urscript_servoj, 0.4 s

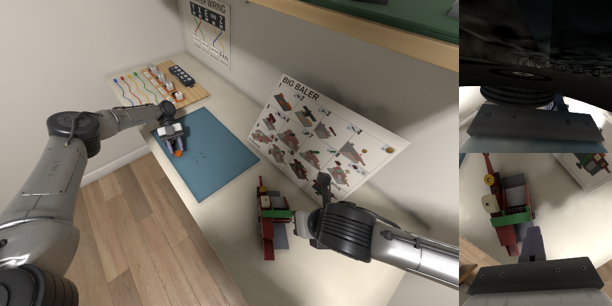R joints 109 28 -117 126 74 -58 69, 433 -55 126, 28 19 -94, 55 -83 0, 0. L joints 78 59 -108 59 145 -103 47, 457 459 31, -48 -71 -51, 83 -56 0, 30. Torso joints 419. Base. Head 34 54. Camera 221 41 599, 49 33 -81, 55 -83 0
servoj([1.9107, 0.4942, -2.0369, 2.2043, 1.2929, -1.0064, 1.2088]) # right
rq_move(255) # right
servoj([1.3579, 1.0356, -1.8770, 1.0239, 2.5374, -1.7967, 0.8257]) # left
rq_move(173) # left
set_torso([0.419])
set_base([0.000, 0.000, 0.0000])
set_head([0.5869, 0.9411])

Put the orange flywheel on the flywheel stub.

servoj([1.9114, 0.4951, -2.0371, 2.2055, 1.2935, -1.0067, 1.2086]) # right
servoj([1.4869, 1.1255, -1.8526, 1.2536, 2.5434, -1.7516, 0.8576]) # left
rq_move(254) # left
set_base([0.000, 0.000, 0.0001])
